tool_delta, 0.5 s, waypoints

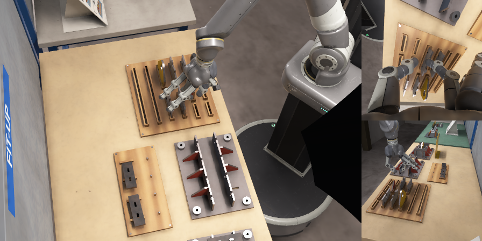R 92 1359 958, -11 99 -6, -87 -12 -48, 15, tips 0 -20 176, 30 125 157, 0 19 178, -30 123 158. Base. Camera 1477, 2 85 53, 100 -3 0

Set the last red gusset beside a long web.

R448470531500497530501t500500500i500500500m500500500r500501500 B500500500
